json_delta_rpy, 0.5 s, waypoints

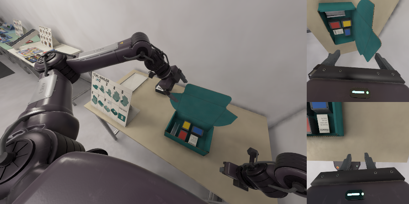R 333 -250 142, 20 0 -98, 0 -100 0, 40. L 537 79 362, 26 -60 -76, 93 -6 37, 110. Base. Head 26 49. Camera 124 34 718, 59 29 -75, 43 -90 0

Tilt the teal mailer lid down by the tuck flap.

{"right": {"position": {"x": 1.2, "y": -0.5, "z": -0.6}}, "left": {"position": {"x": 73.2, "y": -40.6, "z": -32.9}, "rotation": {"roll": 0.1, "pitch": -0.3, "yaw": -0.1}}, "base": {"forward": 0.1, "left": 0.0, "turn_left": 0.0}}
